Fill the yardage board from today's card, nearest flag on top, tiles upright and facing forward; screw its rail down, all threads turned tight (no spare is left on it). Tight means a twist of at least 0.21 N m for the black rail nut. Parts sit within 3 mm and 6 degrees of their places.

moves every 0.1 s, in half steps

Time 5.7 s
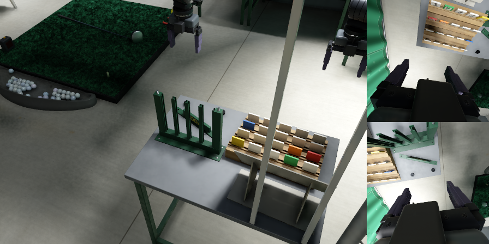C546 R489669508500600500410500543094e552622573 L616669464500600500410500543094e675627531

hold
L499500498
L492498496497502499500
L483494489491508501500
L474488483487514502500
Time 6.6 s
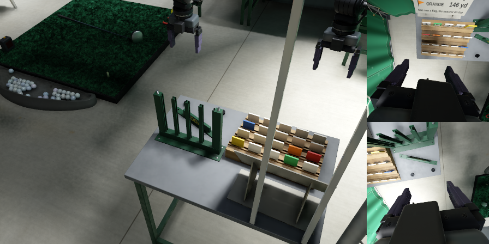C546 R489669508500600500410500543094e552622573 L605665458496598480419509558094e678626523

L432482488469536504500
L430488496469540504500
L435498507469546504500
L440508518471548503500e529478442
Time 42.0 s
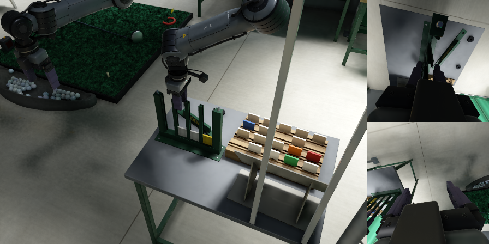C546 R369669465500600500410500543094e432622529 L483701469499600500542500591032e542598439

L530420509
L560454518499502498500
L583494526
L591524528
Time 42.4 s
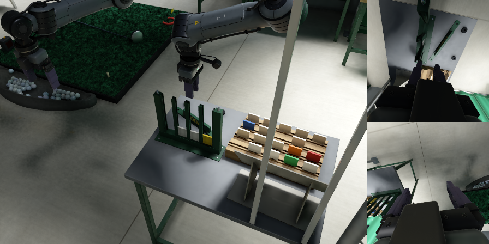C546 R369669465500600500410500543094e432622529 L497694472500600500543500590032e551594433

L595540530502502499500
L592546530
L588550528e564510505
L587552526500502500500e558508507
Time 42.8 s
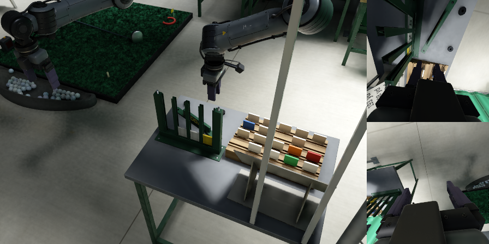C546 R369669465500600500410500543094e432622529 L517704479500600500544500590032e566597434

L586554524e555508511
L585556527e552508513
L583558526e555514521
L582560525500502500500e572522536
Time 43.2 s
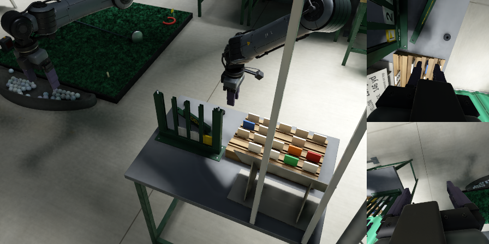C546 R369669465500600500410500543094e432622529 L535717484500600500545500589032e577600437

L582562525e571524541
L582564525501502502500e561522544
L573564523e550522546
L567562520498502501500e536522546
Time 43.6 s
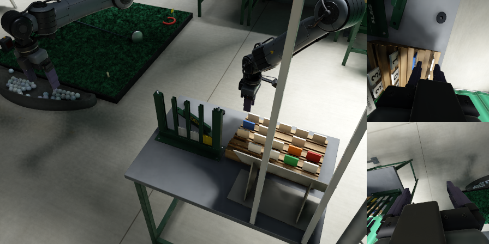C546 R369669465500600500410500543094e432623529 L552731489500600500546499589032e591605447

L545550513e515520533
L526534507
L508518502
hold
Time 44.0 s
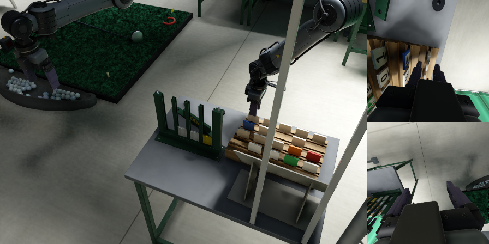C546 R369669465500600500410500543094e432622529 L557738491500600500547500588032e593609452

hold
L500498500
L500502500
L500520500
L500538500502500499468
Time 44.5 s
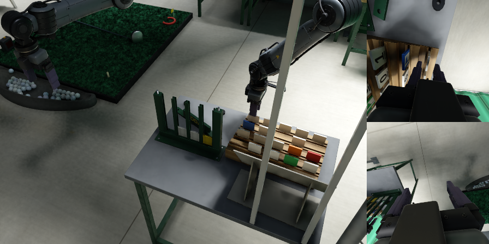C546 R369669465500600500410500543094e432622529 L557739491500600500547500588032e592610453

L500538500
L500526500500500500500
L502512499
L499504498
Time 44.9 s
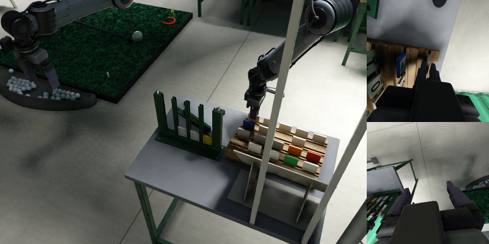C546 R369669465500600500410500543094e432622530 L557745491500600500547500588006e589613456

hold
hold
hold
hold
L500484500
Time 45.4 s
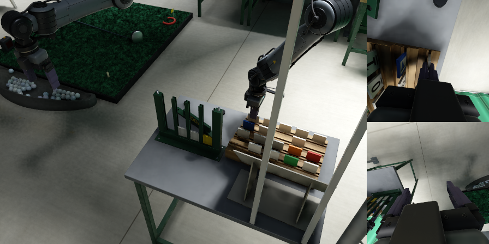C546 R369669465500600500410500543094e432622529 L557745491500600500547500588005e589613456

L496464501
L476444492e512474471
L449430488e504472466
L432424485500498500500e501476468
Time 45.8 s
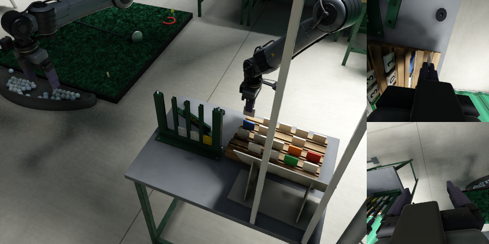C546 R369669465500600500410500543094e432622530 L550732489500600500547500588005e591608451

L429422487e497482473
L428424486e490488478
L425426485500498500500e484492484
L422428485e475498488
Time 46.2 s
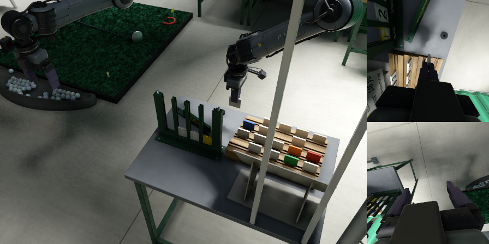C546 R369669465500600500410500543094e432623529 L534715486499600500545500589005e590605446

L422428485e464506493
L420430484e452512493
L417434483499498498500e439514495
L414438483e426512497
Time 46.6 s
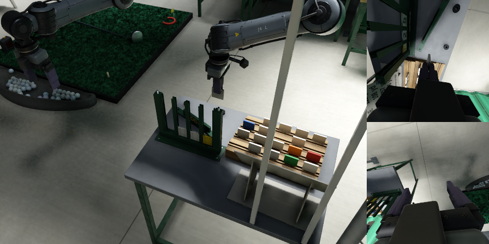C546 R369669465500600500410500543094e432623530 L516700483499600500545500589005e580606444

L411442482502498499500e417508495
L408446482502498499500e403494485
L407450483e386470470
L404460482e377450464
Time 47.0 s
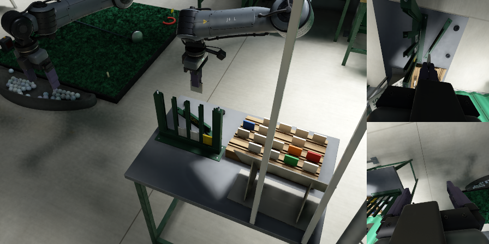C546 R369669465500600500410500543094e432622530 L496688479500600500544500590005e559604440

L400470480500498500500e378440469
L400482480e384438481
L406494481500498500500e401450499
L431502486e436474512
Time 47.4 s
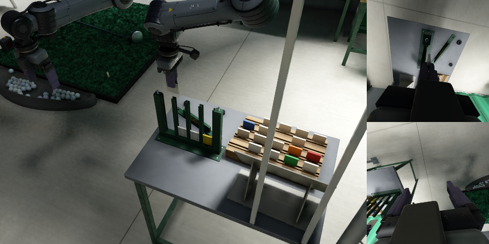C546 R369669465500600500410500543094e432623530 L475685475500600500542500591005e534592437

L457506493
L479506494
hold
L500500500
hold
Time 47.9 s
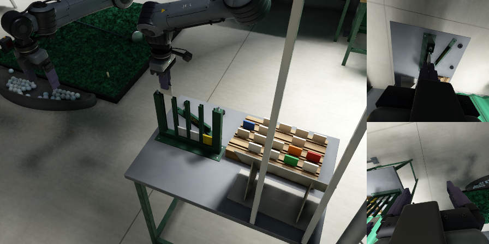C546 R369669465500600500410500543094e432622530 L471686474500600500543500591005e530591439

hold
L501506502
L503514501
L500526500
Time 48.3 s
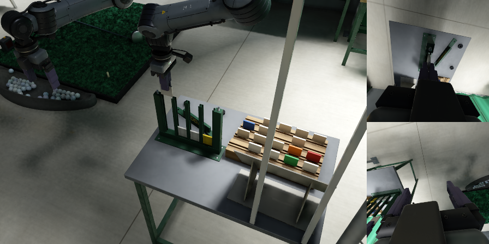C546 R369669465500600500410500543094e432622529 L471688474500600500543500591005e530592439

L499538498
L501552502
L501562502
L498572501
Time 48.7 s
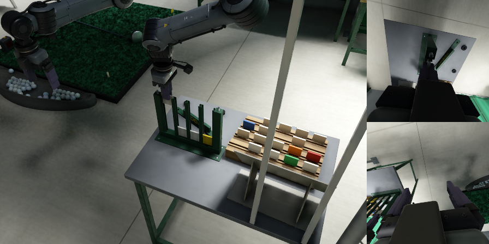C546 R369669465500600500410500543094e432622530 L471701474500600500543500590005e530596443

L498576501500500500527
L498562501
L500540500
L500520500
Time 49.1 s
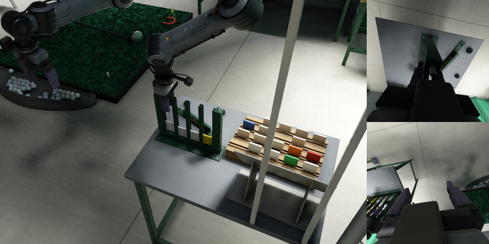C546 R369669465500600500410500543094e432622530 L471713474501600500543499590032e528601449

hold
hold
hold
hold
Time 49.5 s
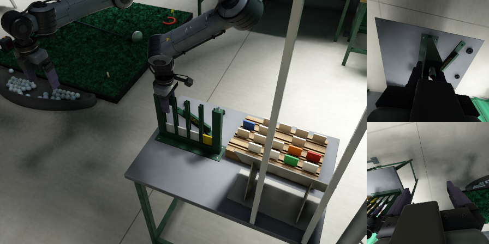C546 R369669465500600500410500543094e432622530 L471713474500600500543500590032e528601450

hold
hold
L500476500e501486483
L500448500
L501426497
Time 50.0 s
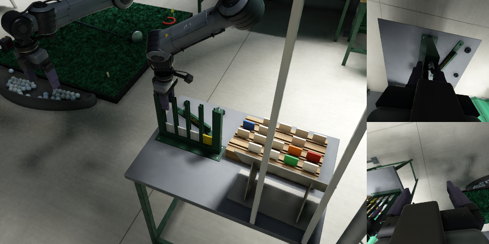C546 R369669465500600500410500543094e432623529 L471707474500600500543500590032e528599446

L507414500
L534418501
L566436502500502500500
L592472504e570488461
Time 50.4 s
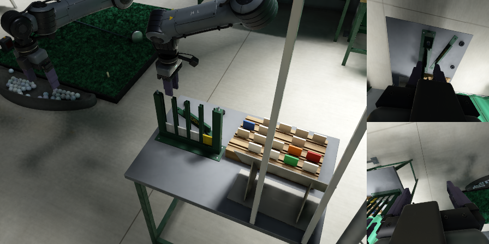C546 R369669465500600500410500543094e432623529 L478690474500600500543500590032e536594437

L602506504e575498472
L602532504
L597548505502502499500
L590556505
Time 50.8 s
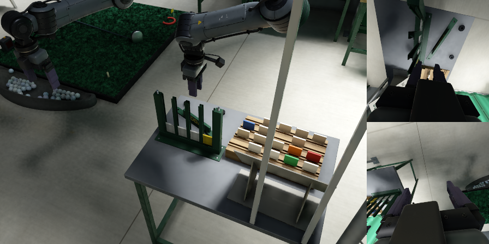C546 R369669465500600500410500543094e432623529 L500695475500600500544500590032e554595433

L587562504500502500500
L584566504e558510504
L582566503500502500500
L580566504
